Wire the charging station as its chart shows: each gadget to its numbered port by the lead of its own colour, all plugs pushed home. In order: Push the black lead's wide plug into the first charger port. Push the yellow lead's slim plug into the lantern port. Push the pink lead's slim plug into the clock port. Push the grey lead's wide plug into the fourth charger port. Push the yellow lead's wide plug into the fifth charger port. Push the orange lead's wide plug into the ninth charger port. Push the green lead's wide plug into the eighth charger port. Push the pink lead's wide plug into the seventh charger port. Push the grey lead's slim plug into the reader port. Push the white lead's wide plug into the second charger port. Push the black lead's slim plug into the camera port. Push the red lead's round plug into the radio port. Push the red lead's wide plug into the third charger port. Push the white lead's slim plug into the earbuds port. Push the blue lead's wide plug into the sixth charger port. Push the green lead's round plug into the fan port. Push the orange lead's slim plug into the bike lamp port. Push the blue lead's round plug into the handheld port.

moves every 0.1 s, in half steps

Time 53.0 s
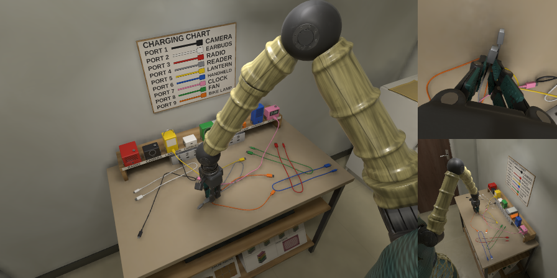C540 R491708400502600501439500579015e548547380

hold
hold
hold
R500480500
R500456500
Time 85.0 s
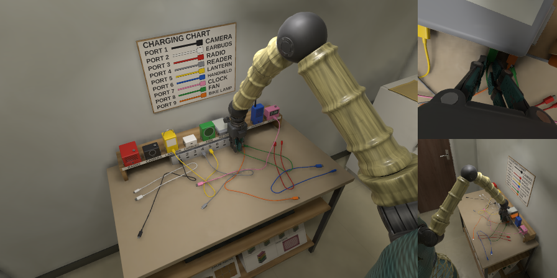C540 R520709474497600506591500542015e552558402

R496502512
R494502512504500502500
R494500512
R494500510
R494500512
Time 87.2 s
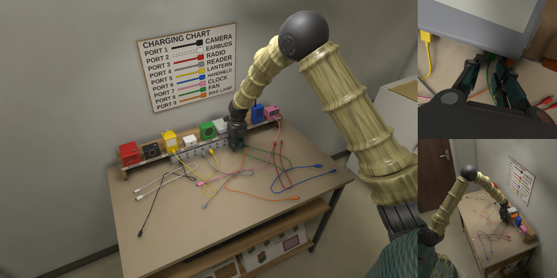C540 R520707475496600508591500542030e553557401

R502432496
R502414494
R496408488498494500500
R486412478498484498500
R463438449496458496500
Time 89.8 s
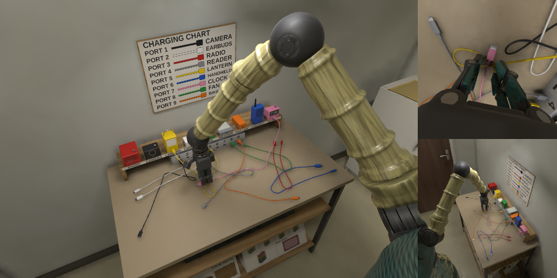C540 R483707423505600501468500595030e545554389

R502510500502498500492
R504522502
R502526502500498500500
R500518502
R502508500
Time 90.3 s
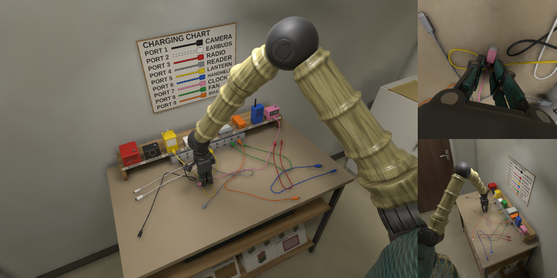C540 R483712424505600502467500594022e543557390

hold
hold
hold
R500502500500500498490
R500502498500500498490
R500502498500500500490
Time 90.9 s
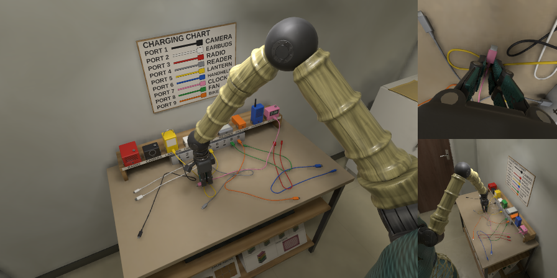C540 R483712424505600502467500594015e542557390

R502500498500500500492
R502488500498500500492
R502478500498500498492
R500476500500500500500
R498480498
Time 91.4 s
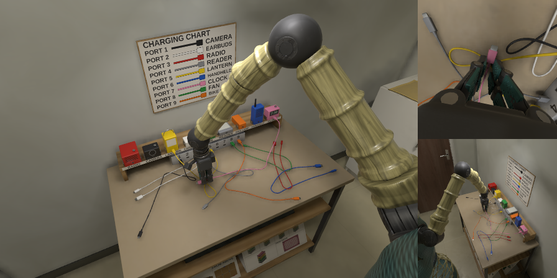C540 R483709424505600501467500594015e544555389

R500488498
hold
hold
hold
R500480500
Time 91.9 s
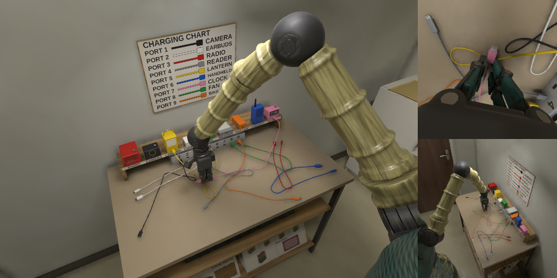C540 R483707424505600502467500594015e545554389

R500456500
R500432498
R502418500500502500500
R508412510500512500500
R518416522500526500500
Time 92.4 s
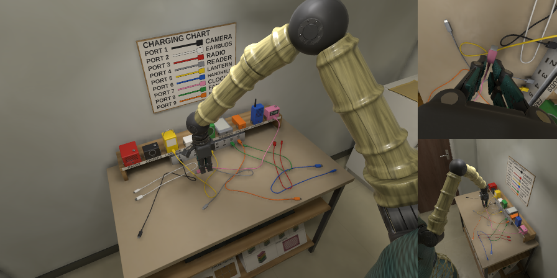C540 R484690425504600502470500596015e555545385

R537444545498550502500
R553476563498572504500
R561496575500582506500
R563500575502584506500e498496490
R563498573504584504500e490498486
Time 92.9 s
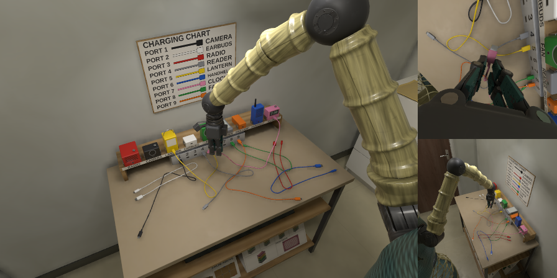C540 R497682441500600499533501594015e561541383

R561498573506584504500
R561504573506584502500
R559510571506578502500
R541528559504560502500
R525544542504538500500
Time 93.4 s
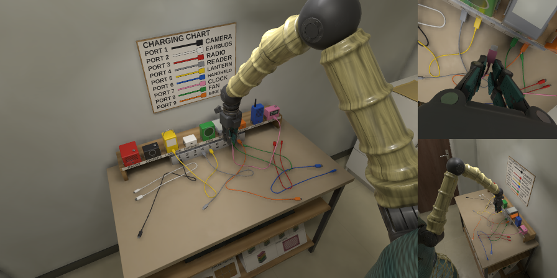C540 R512685460497600504587501549015e556543383

R510552526502520500500
R500546512
R498542506502500500500
R498542506
R496544506
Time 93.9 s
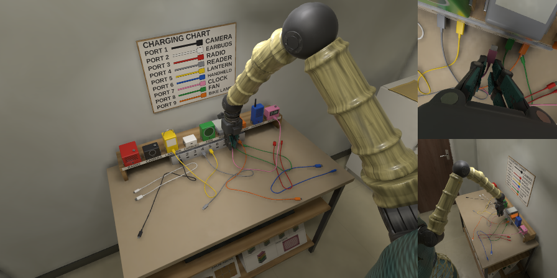C540 R513698465498600505591500541015e551551390

R496542506
R498538506
R498536506
R498528504
R498518502
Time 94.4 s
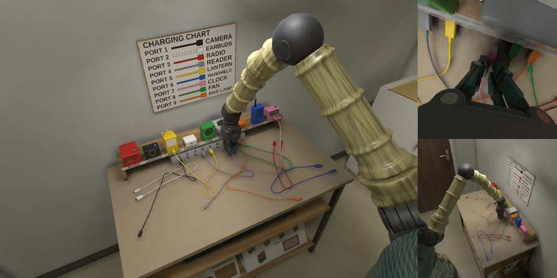C540 R512708467498600505591500541015e547557396

hold
hold
hold
hold
hold
R498498504502500502500
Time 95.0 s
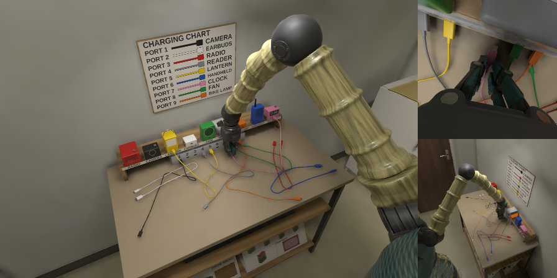C540 R512709467497600505591500541015e547557397

R498498508504500502500
R498500510504500502500
R496500510504500502500
R496500510
R496498510
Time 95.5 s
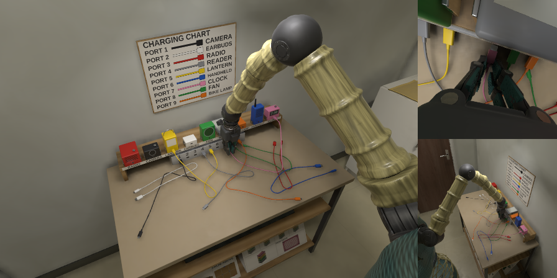C540 R511709470496600508591501541015e548558398

R496498510
R494500510504500500500
R494502512506500502500
R494500512506500502500
R494500514
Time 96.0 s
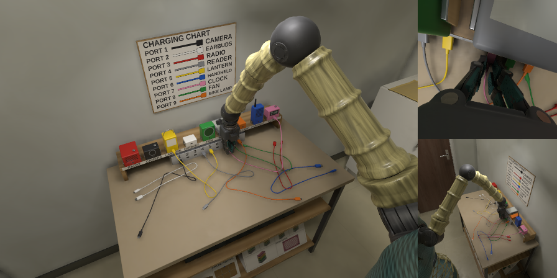C540 R510709471495599510591500542015e547559398

R494500512
R494500512
R492500514
R500502500500500500500
R500500500502500502500
